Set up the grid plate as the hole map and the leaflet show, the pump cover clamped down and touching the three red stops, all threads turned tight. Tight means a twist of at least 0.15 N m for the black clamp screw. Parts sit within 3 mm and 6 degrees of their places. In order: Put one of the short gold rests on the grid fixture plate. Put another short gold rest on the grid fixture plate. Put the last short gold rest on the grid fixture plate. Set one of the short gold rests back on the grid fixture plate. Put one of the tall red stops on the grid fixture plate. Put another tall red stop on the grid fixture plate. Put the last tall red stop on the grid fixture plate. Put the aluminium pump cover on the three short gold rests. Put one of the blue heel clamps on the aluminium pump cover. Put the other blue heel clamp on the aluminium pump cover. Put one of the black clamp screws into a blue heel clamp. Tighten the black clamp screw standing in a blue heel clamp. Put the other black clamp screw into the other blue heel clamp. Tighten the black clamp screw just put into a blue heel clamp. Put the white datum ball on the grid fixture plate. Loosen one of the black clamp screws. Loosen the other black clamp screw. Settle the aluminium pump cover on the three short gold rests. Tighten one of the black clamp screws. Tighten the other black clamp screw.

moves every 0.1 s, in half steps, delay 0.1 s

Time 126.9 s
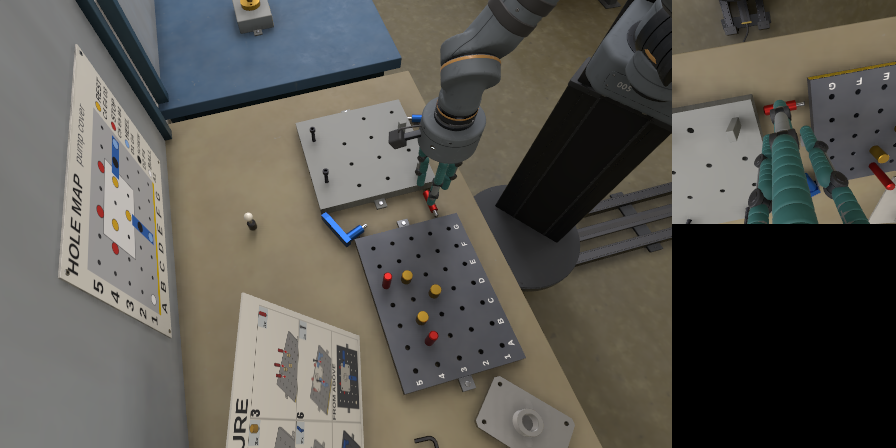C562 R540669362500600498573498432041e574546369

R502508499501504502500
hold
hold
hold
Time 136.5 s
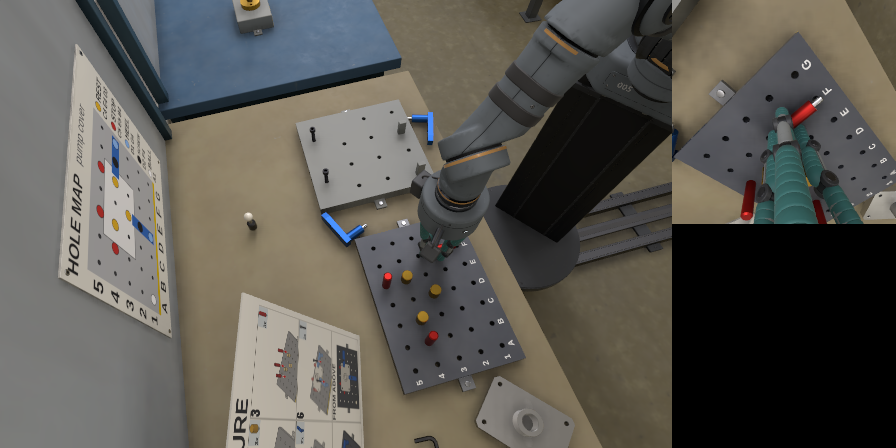C562 R539676331501600500597499526020e571557349

hold
hold
hold
R500484500497498502507
R502468496490494503500
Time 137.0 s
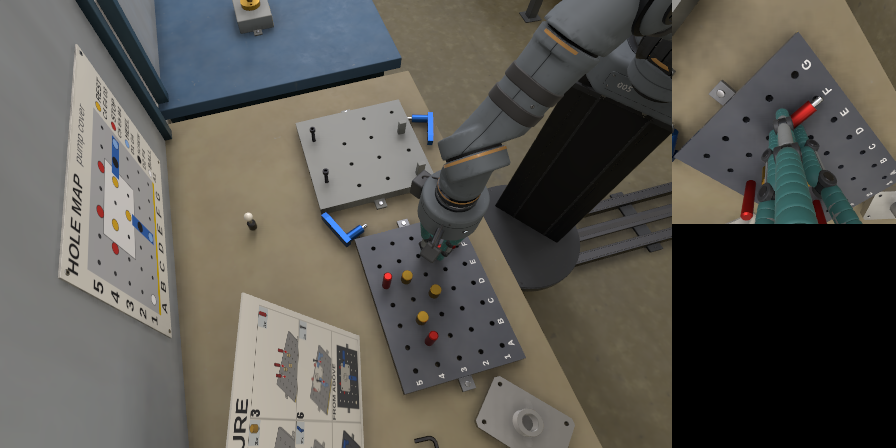C562 R539676331500600500597500526019e571557349

R507462489478484507500
R510468487467476510500
R510476487466476512500
R509484488470480511500
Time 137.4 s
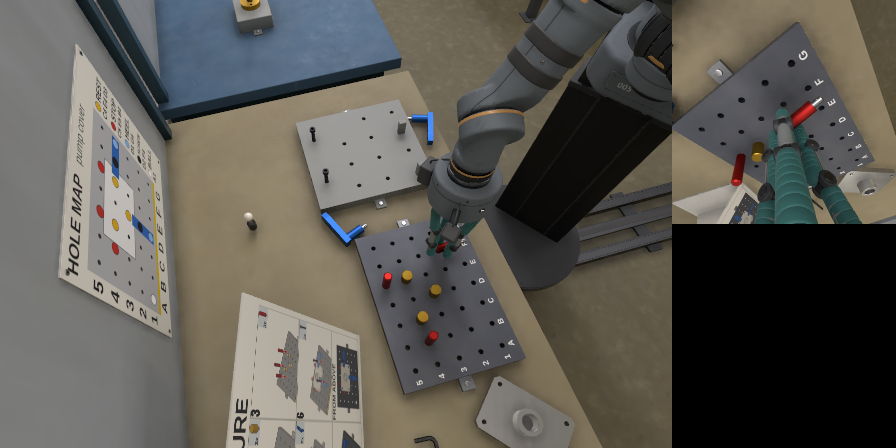C562 R540669328495598482592512537019e575549355

R509488488475482510500
R510490484474482513500
R514490482472480517500
R515488480470478521500
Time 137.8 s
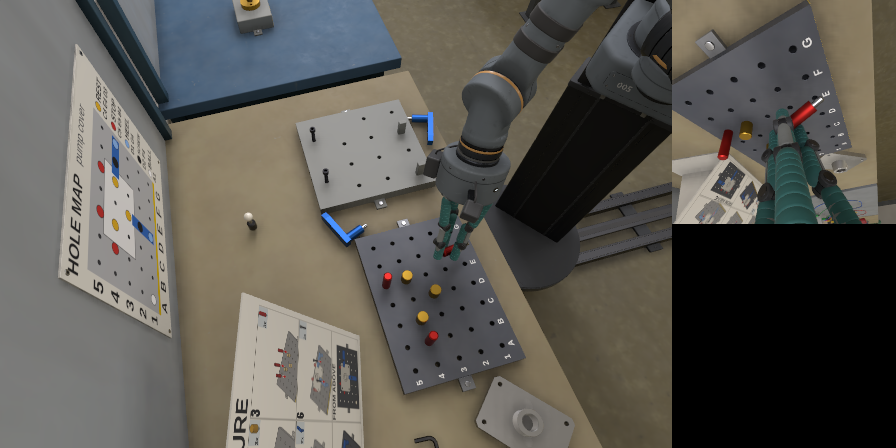C562 R543666325490592462585528545019e577547361

R517488479467476523500
R517488479464476526500
R517490479462478530500
R517490479464478531500
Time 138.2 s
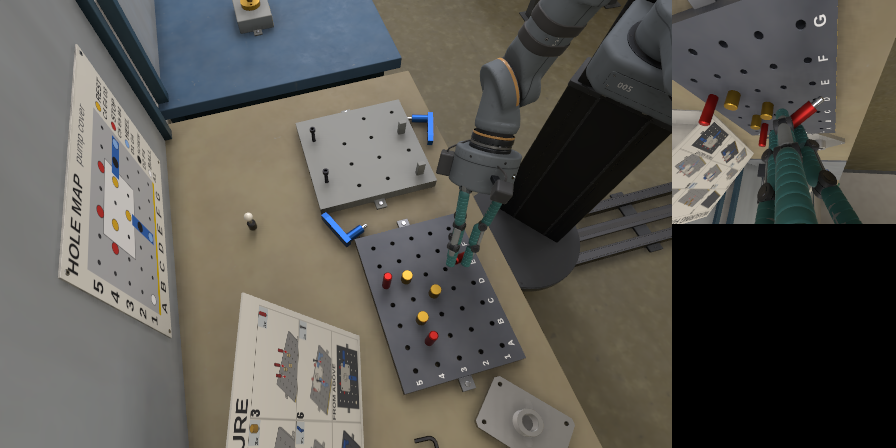C562 R546663320484577438570554548019e581551367

R518490478465480533500
R518492478463480534500
R520494477464482536500
R520494477466484537500
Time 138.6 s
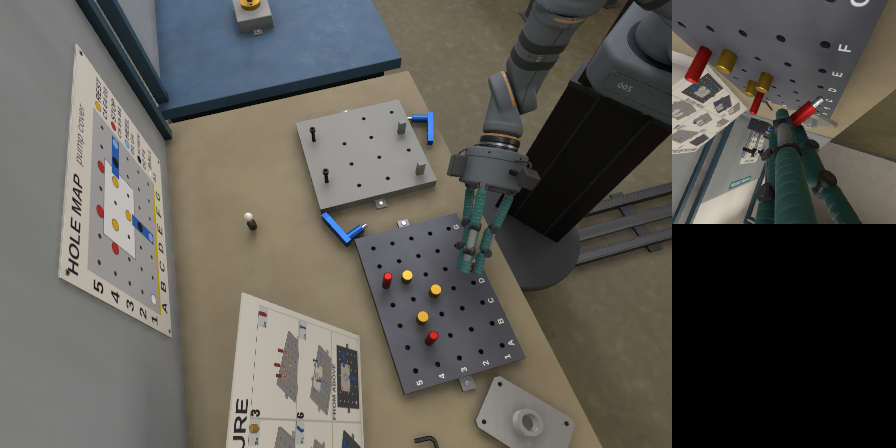C562 R550662316478552418547580538019e579563375

R521494475466488537500
R523494477464490538500
R524496476464492538500
R523502477466494537500
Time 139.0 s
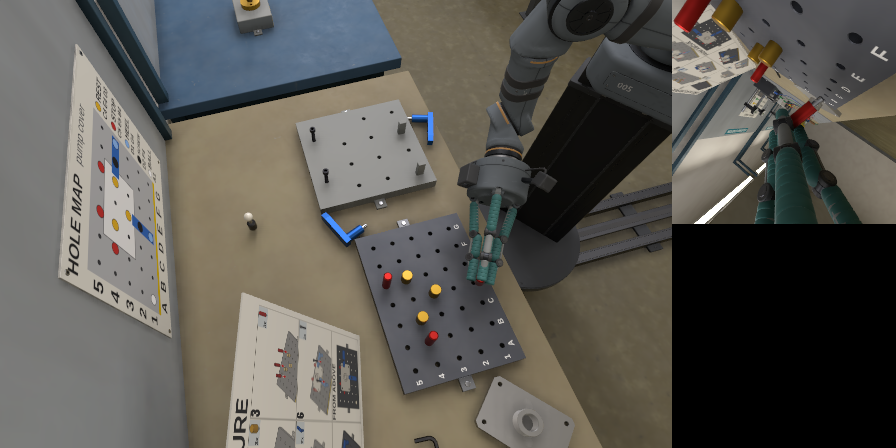C562 R555660311475522406519597518019e577582380

R522510480472498529500
R519516482482500519500
R511510491493500511500
R503504498498500504500
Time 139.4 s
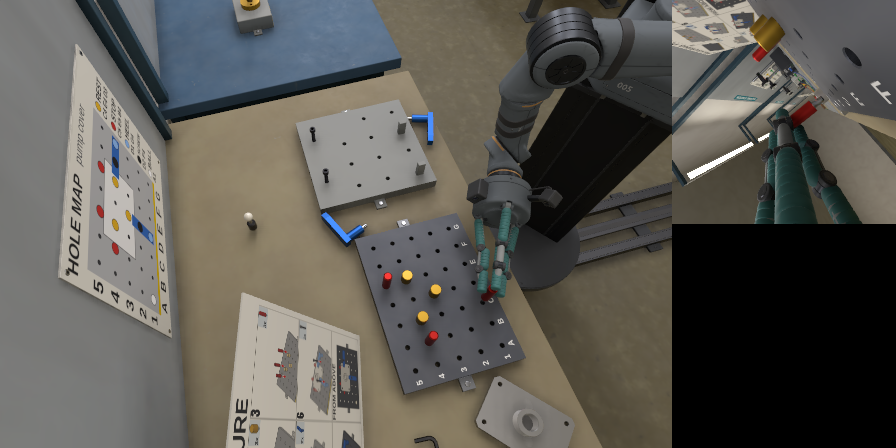C562 R559662306474500403500600500019e578602379

hold
hold
R502504499
R502508499500500497500
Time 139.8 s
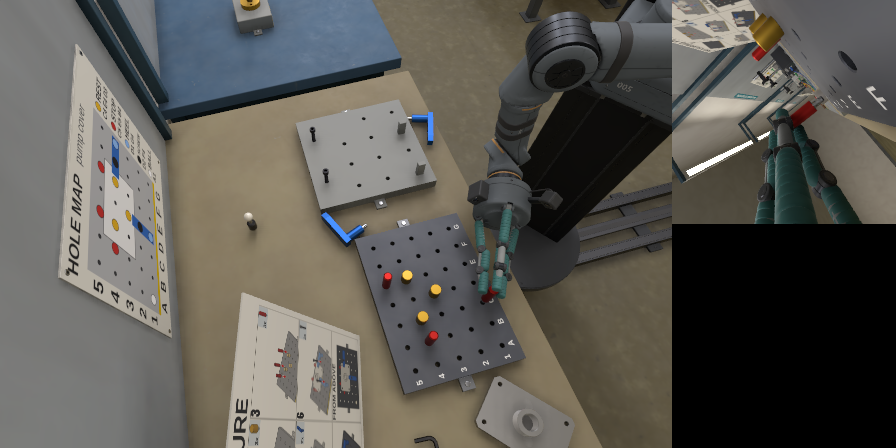C562 R559663306474500403499600500019e578604378

R500508500
R500508500
R500508500
R500508500
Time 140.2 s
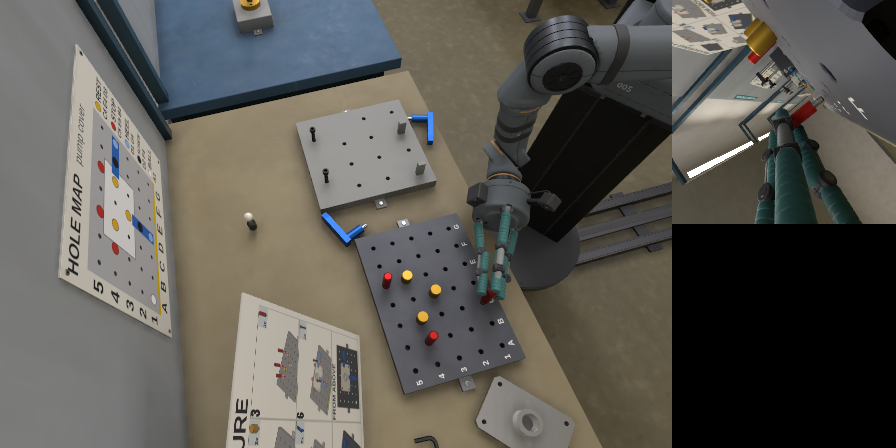C562 R559665306474500403500600500019e578605378

R500508500
R502508499
hold
hold
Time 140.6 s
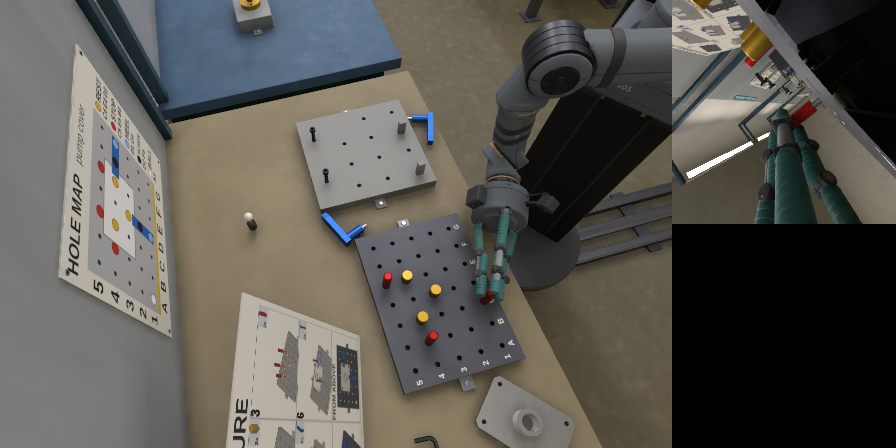C562 R559666306474500403500600500019e578607378

R500500500
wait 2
R500504500
R500508500
R500510500
R500510500
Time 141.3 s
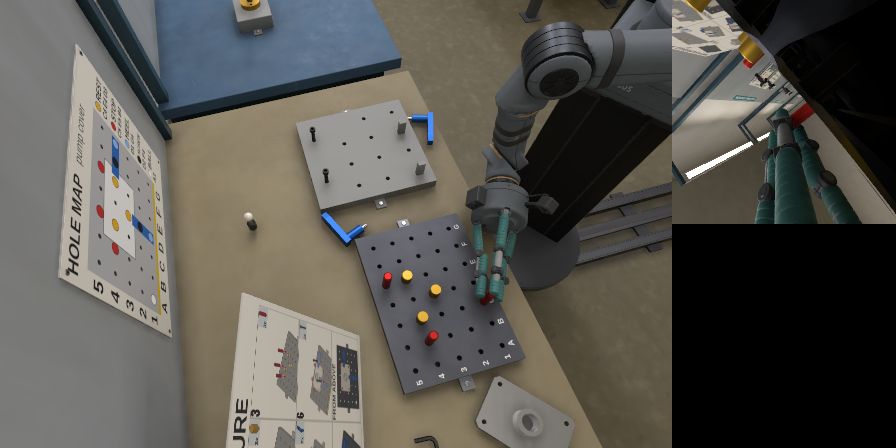C562 R559667306474500403500600500019e578608378

hold
hold
hold
R500500500500500500510
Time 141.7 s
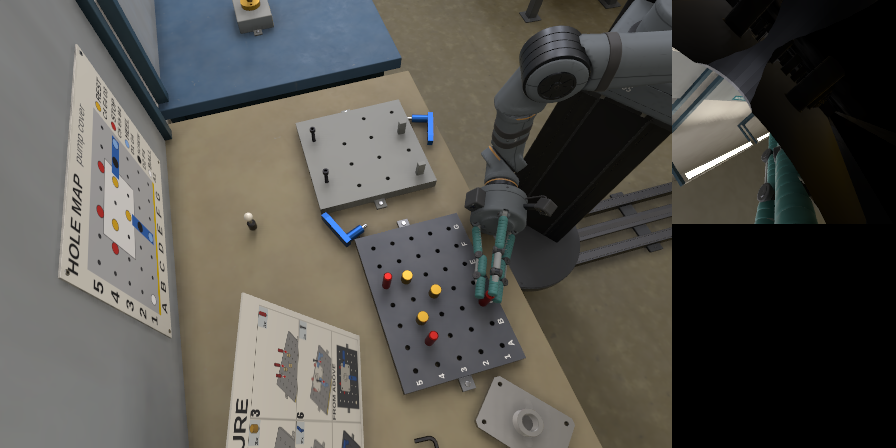C562 R559668306474500403500600500019e578609378

R500500500500500500509
hold
hold
hold
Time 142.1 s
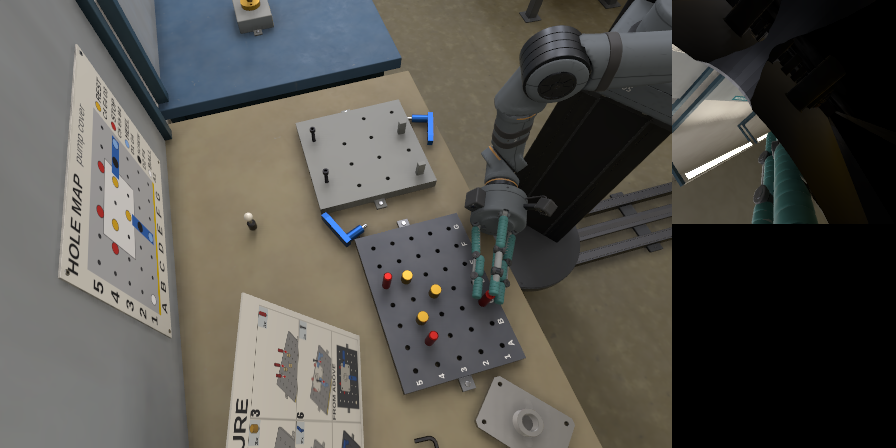C562 R559668306474500403500600500028e578609378

hold
R505500519500500500510
R510500535
R512498544503500500500
R511496540507500502500
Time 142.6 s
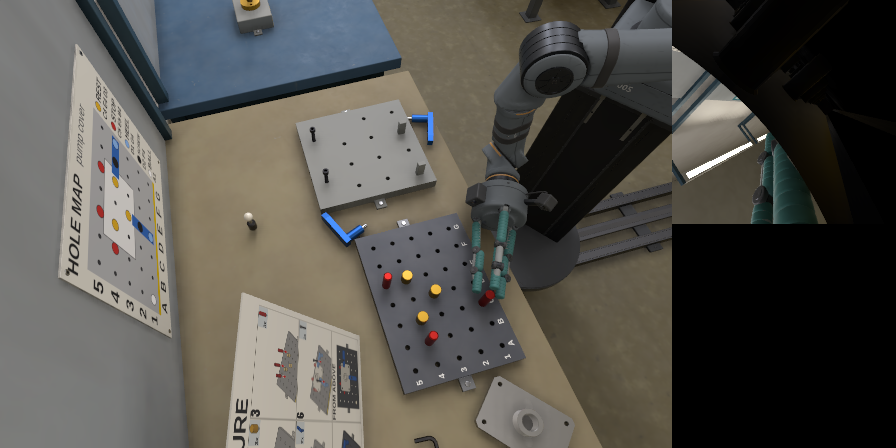C562 R560668310474501403500600501034e578609382

R507490528522498505500
R504484515539496507500
R502482506547496508500
R501482502549494507500
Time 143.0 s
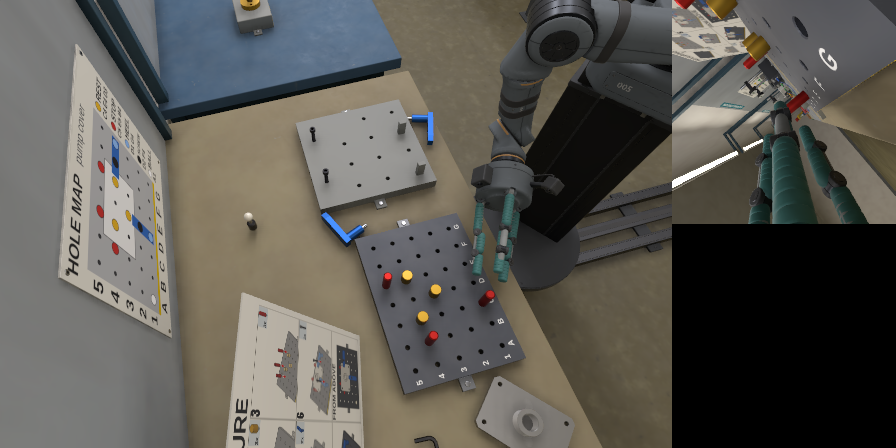C562 R562666316474515405496599517038e579596388

R500482497549492507500
R498484494549490507500
R498486491548488506500
R498486491547488504500
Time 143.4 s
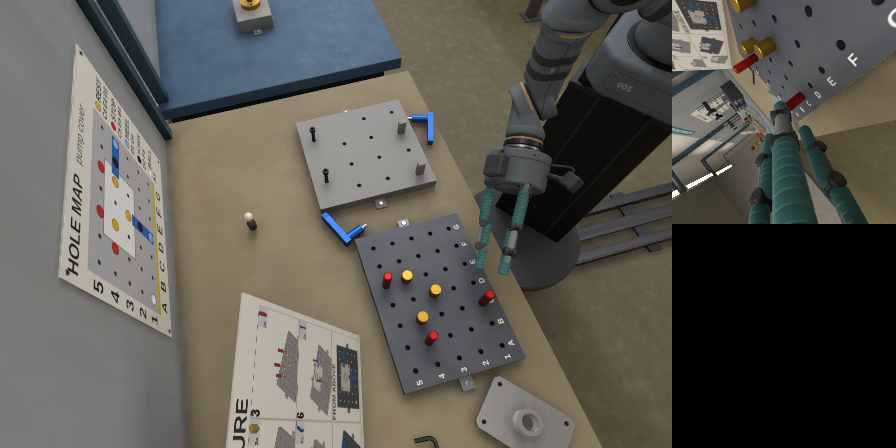C562 R562663316477547415489586550038e586570379

R497488490547486504500
R497490490547486504500
R496490488547484504500
R497490487547484501500
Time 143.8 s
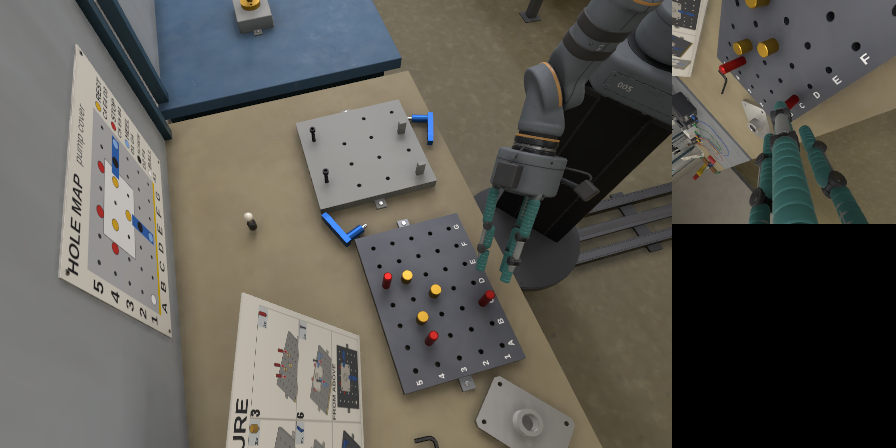C562 R562660314483573434480563575038e596552365

R496492488543484499500
R493494488540484499500e500470454
R494494487536484497500e492480461
R498494484533484497500
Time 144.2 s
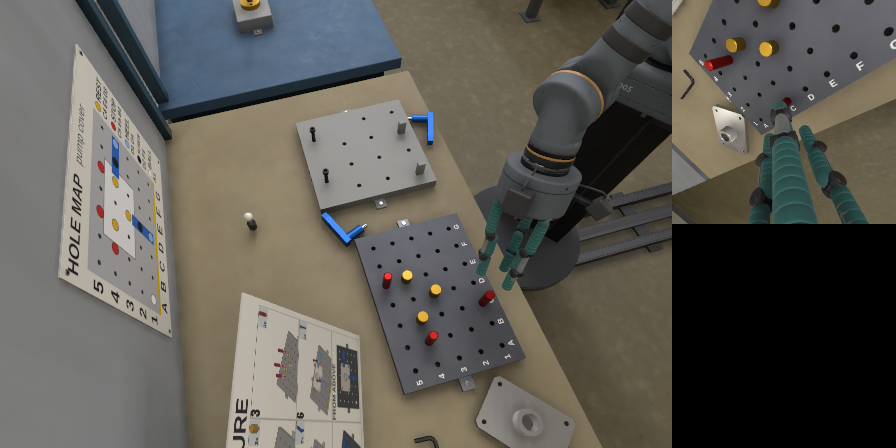C562 R561658312490591459469536588038e599542354

R498494484532484495500
R498496484536482494500
R498498484539482492500
R494504482533486494500
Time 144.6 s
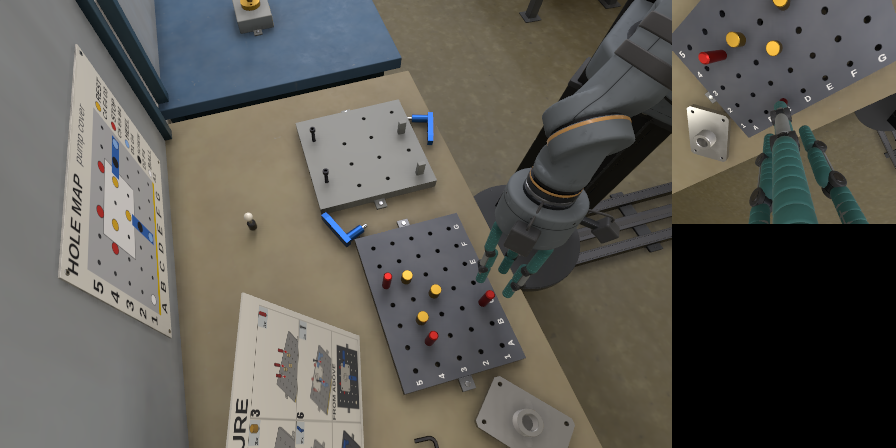C562 R560657309496598482458515590038e596542346

R494510482525490496500
R497508490513494497500
hold
hold
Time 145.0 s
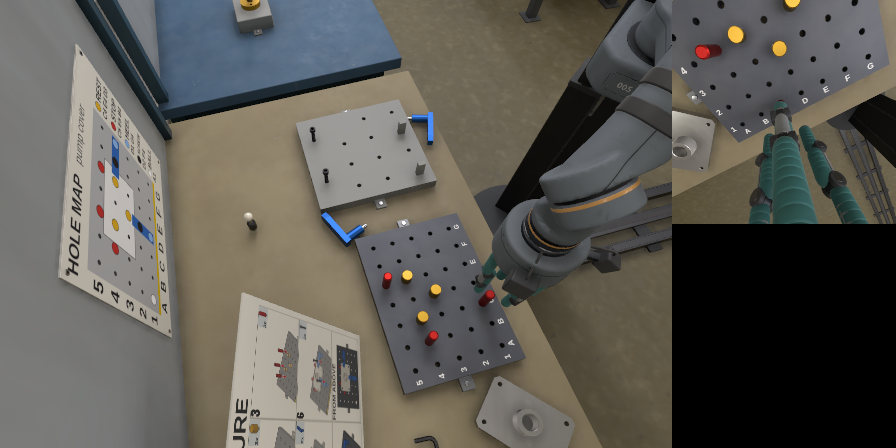C562 R559658305501600502451499587038e593549337

hold
hold
hold
R502500499
hold
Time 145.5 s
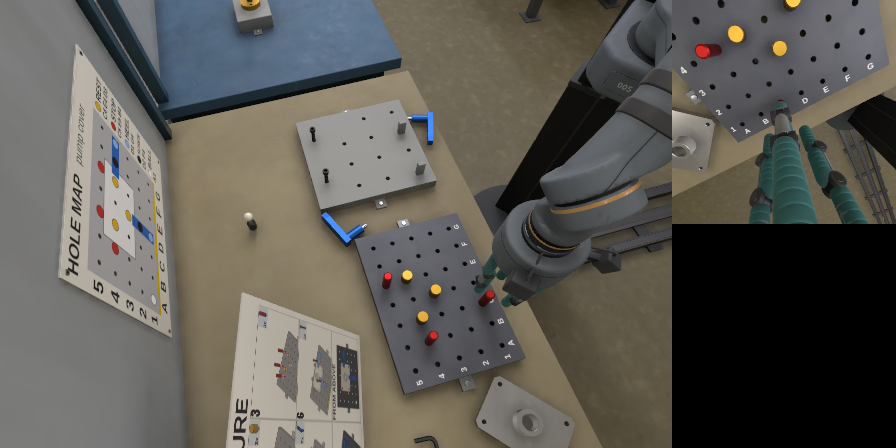C562 R559658305501600501451499587038e593549337

hold
hold
R499518498498498501500
R497538500
R498546501499498498500
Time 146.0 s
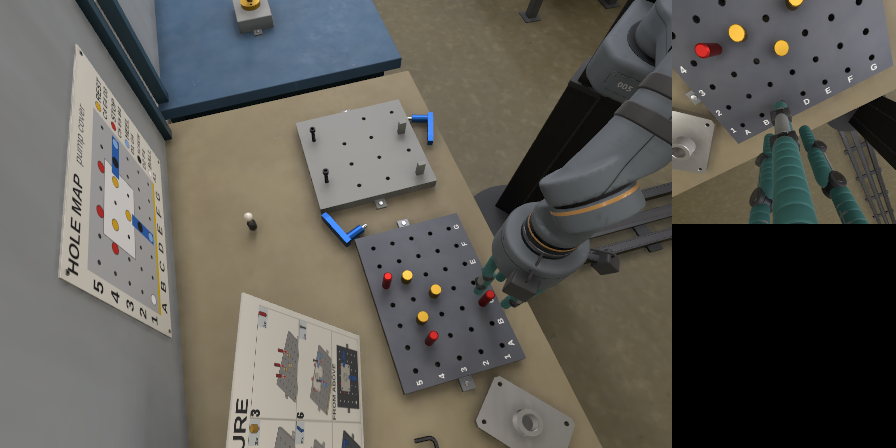C562 R559661305500600501450500587038e593550336

R500544500
R500534500
R500522500
R500510500
